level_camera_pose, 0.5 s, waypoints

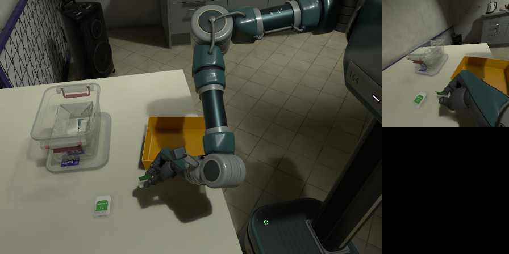R -106 600 434, -71 68 -16, -22 0 97, 0, tips 15 36 126, 17 53 126, 6 44 68, -10 42 60, -21 40 54. Camera 1432, 0 69 72, 100 0 0
R473650358429568484478500597000t500500500i500500500m500500500r500500500l500500500

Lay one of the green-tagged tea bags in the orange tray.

R475641381428568488483500599000t501512497i502493498
